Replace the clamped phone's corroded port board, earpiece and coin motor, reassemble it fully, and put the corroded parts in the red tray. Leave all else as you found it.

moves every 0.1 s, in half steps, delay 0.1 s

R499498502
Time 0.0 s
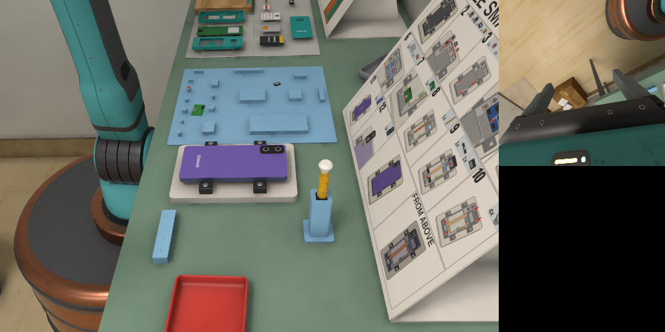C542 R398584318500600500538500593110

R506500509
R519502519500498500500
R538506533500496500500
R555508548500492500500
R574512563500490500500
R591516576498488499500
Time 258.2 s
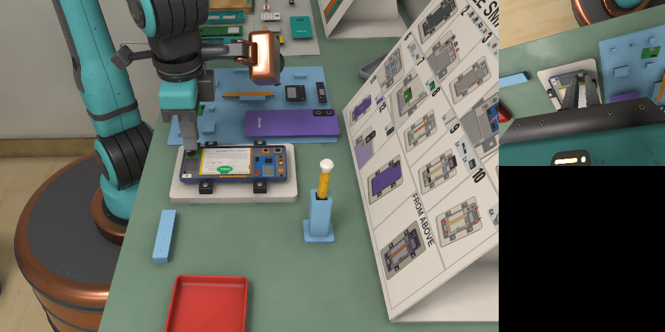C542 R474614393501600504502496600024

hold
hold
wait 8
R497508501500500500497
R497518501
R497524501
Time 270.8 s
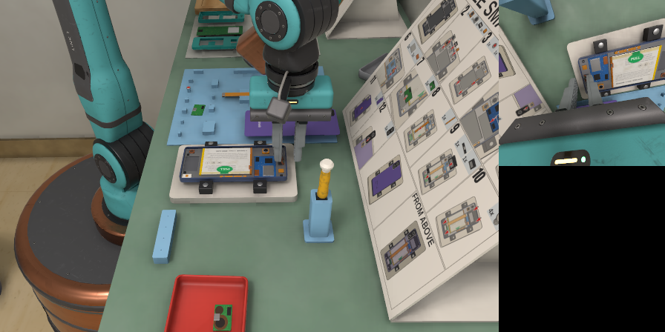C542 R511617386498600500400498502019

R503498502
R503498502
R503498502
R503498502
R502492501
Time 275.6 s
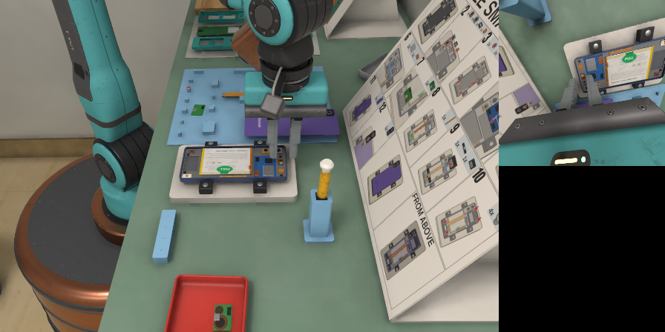C542 R509615386498600501400498502018

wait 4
R499506502
R499516502
R499520502
R499518502
R502510501
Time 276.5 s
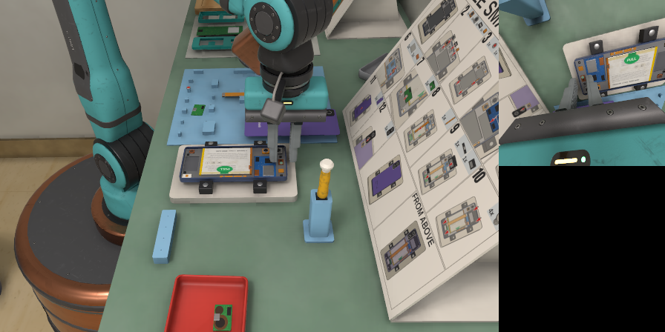C542 R509618386498600501400498502018

R504504500498500499500
hold
hold
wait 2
R501496503
R501494503
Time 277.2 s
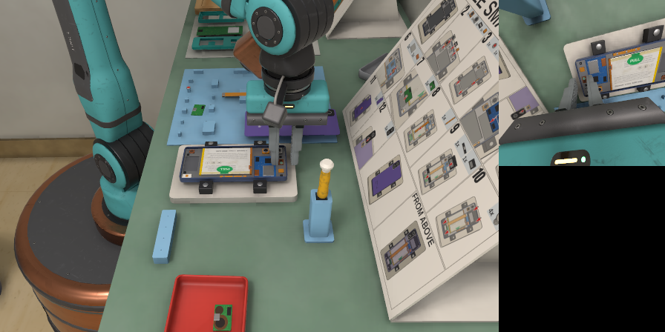C542 R509619386498600500400498502019

R502492501
R502492501
hold
R502494501
R502494501
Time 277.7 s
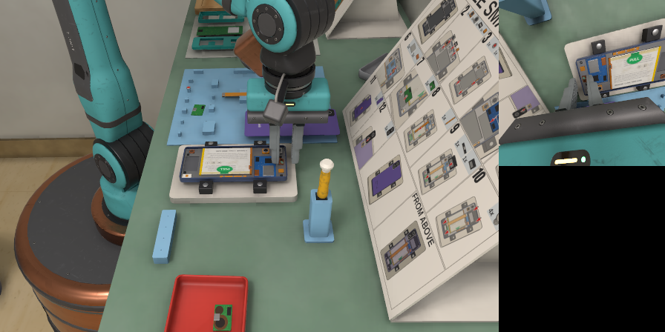C542 R510618386498600500400498502019

hold
hold
hold
hold
R502498501
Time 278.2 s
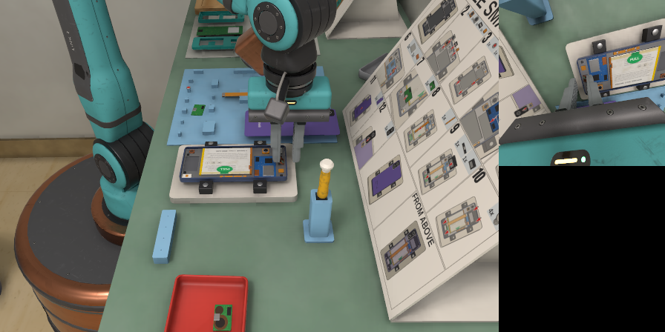C542 R510617386498600500400498502019

hold
R503496502
R503498502
R504498500
R504498500
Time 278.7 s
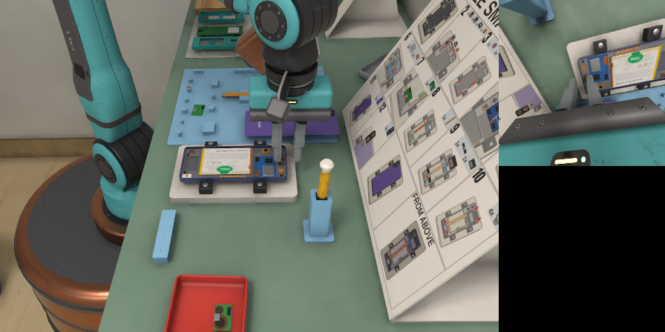C542 R511617386498600500400498502019

R504498500
R503498502
R503498502
R503498502
hold
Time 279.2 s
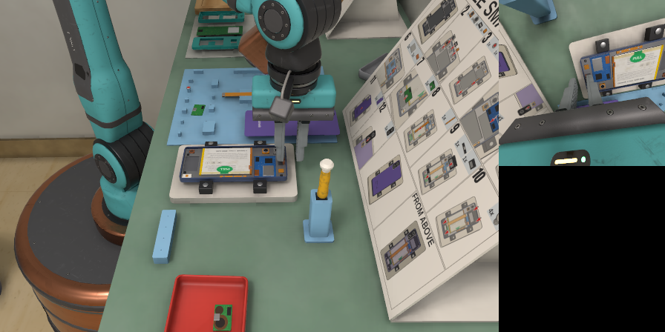C542 R512617386498600500400498502019

hold
hold
hold
R499498502
R499492502
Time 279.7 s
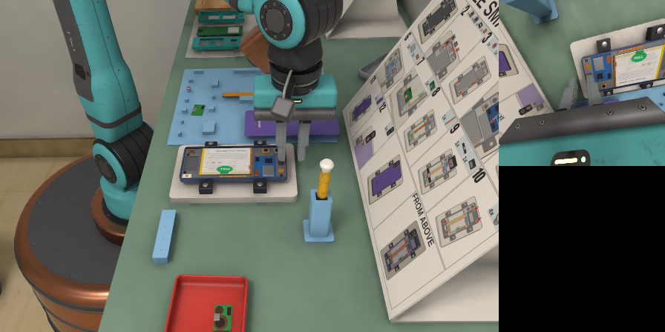C542 R512617386499600500400499502018

R499486502500504500500
R499486502500524500500
R497488501500550500500
R496492500500570500500
R496496500500580500500
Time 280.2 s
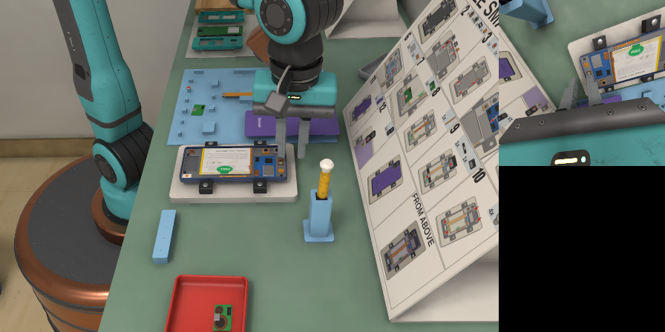C542 R512615386498600500401498516018

R494496501499584497500
R494496501499584497500
R494496501499586497500
R496496500498586499500
R496498500498586499500
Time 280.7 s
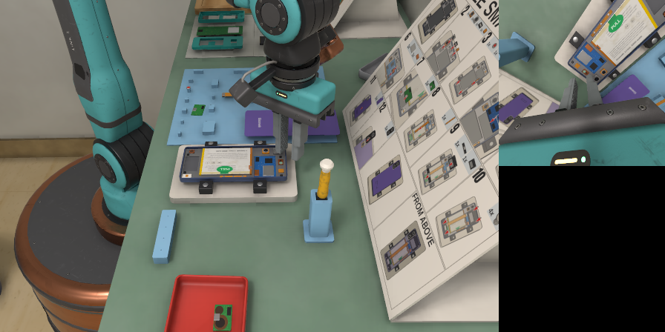C542 R511615386499600501425499566018

R496496500498584499500
R494496501498584499500
R494496501498584499500
R494496501500582500500
R496496500500576500500
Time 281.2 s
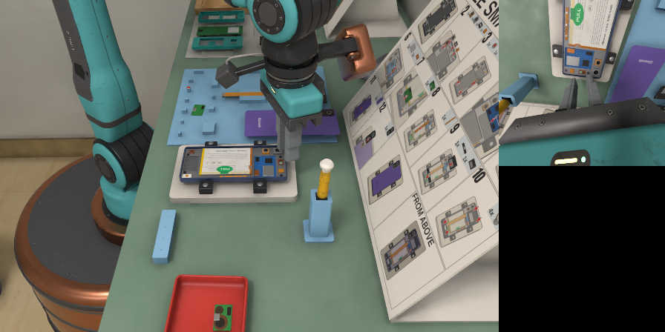C542 R511614385500600500473500596018

R496496500500554500500
R497498501498532499500
hold
hold
hold
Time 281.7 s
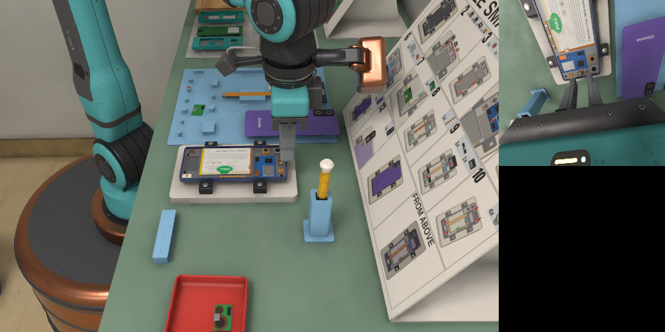C542 R510614385500600500502500600018

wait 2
R497498501500474500500
R497498501501448498500
R496498502503426499500
R496498502502418501500
R496500502502416501500
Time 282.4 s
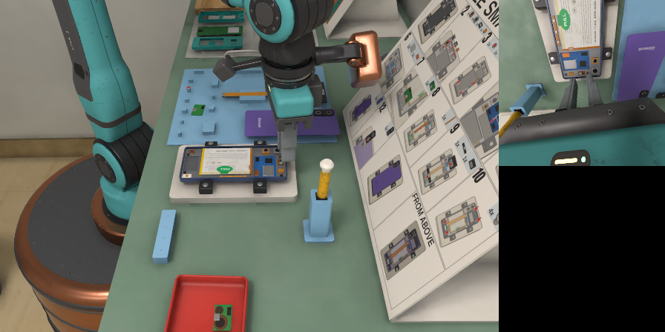C542 R510614385500600500483500598018

R496500502500416500500
R496500502500416500500
R496500502500416500500
R496500502502416501500
R496500502502416501500
